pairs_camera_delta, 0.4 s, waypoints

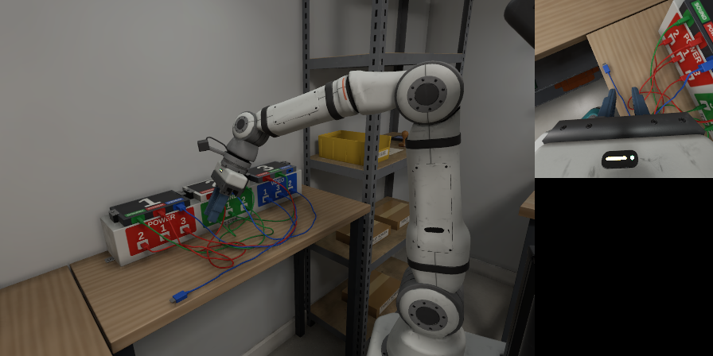R -134 86 761, -44 89 11, -38 -29 88, 28. Camera 481, -5 -95 -31

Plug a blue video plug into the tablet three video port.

position x=-58 y=+68 z=-62 rotation rx=-1.7 ry=-15.1 rz=-5.9
